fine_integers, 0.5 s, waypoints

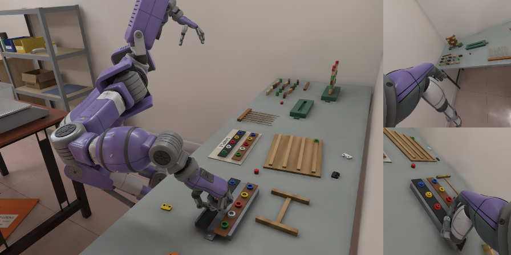R 304 -610 21, 0 0 -100, 97 -25 0, 5, tips 18 32 107, 18 60 108, 6 44 65, -10 42 59. L 391 349 309, 0 0 -100, -100 0 0, 96, tips 15 12 123, 21 -106 124, 4 -106 125, -13 -107 122. Camera 202 -1178 541, 9 90 -43, 99 -13 -6
30391,-60990,2054,-24799,-19247,5,489,1753,3205,10669,1800,6031,10804,641,4356,6544,-963,4151,5850,39075,34910,30911,22215,-22212,-1,9600,1503,1200,12308,2110,-10567,12423,396,-10621,12530,-1255,-10690,12155

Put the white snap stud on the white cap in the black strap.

30398,-60989,2067,-24800,-19248,2,1014,1749,2913,10670,1702,6414,10811,640,4356,6739,-962,4102,6046,39081,34901,30910,22219,-22207,-1,9600,1503,1200,12308,2110,-10567,12423,396,-10621,12530,-1254,-10690,12154
